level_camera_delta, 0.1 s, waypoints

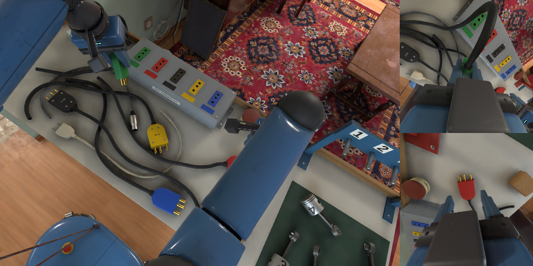R 203 520 180, 0 100 0, -1 0 -100, 65. L -137 448 386, 19 96 21, 98 -21 5, 22. Camera 1485, 12 90 41, 99 -13 0

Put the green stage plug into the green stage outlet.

R500500500500500500500 L483502526522514500486
